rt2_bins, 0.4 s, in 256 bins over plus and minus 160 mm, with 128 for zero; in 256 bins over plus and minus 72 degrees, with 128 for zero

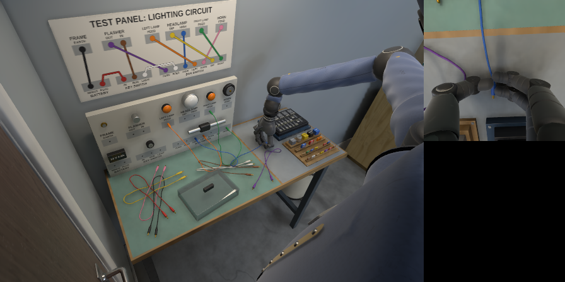R 684 -594 2, 1 0 -100, 97 -26 1, 0, tips 0 -13 158, 15 5 160, -15 11 160. Base. Camera 110 247 912, 57 -47 -68, -62 -79 3

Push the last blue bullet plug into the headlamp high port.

0 128 137 162 128 128 135 255 128 128 128 128 127 127 128 128 128 128 128 128
